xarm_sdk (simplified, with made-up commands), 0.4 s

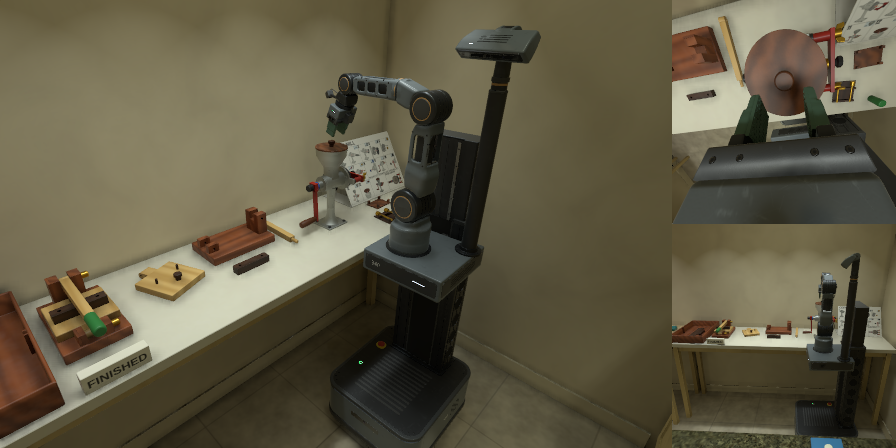R 29 -381 399, -1 -38 -93, -100 3 0, 46. Base. Camera 1130 623 745, -66 -60 -44, -68 74 2
arm.set_servo_cartesian([28.9, -381.4, 399.4, 179.9, -22.1, -91.6])
arm.set_gripper_position(413)
base.move(0.0, 0.0, 0.0)

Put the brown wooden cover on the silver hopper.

arm.set_servo_cartesian([33.1, -327.9, 413.9, 179.9, -22.0, -91.6])
